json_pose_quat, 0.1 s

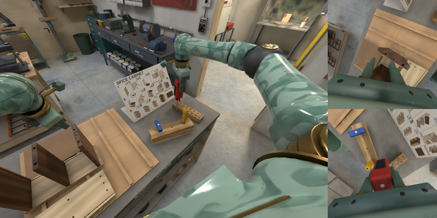R 537 -393 1161, 1 0 -100, 97 -23 1, 42. L 545 143 1184, 39 -1 -92, -85 -41 -35, 40. Base. Head -30 45. Camera 94 -41 1553, 61 -35 -71, -50 -87 0
{"right": {"position": [0.537, -0.393, 1.161], "rotation": [0.004, 0.783, 0.622, 0.002], "gripper": 0.042}, "left": {"position": [0.545, 0.143, 1.184], "rotation": [0.102, -0.821, 0.536, -0.168], "gripper": 0.040}, "base": [0.000, 0.000, 0.000], "head": [-0.525, 0.786]}

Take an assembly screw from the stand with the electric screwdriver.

{"right": {"position": [0.528, -0.450, 1.157], "rotation": [0.008, 0.794, 0.608, 0.003], "gripper": 0.001}, "left": {"position": [0.545, 0.144, 1.184]}, "head": [-0.522, 0.785]}
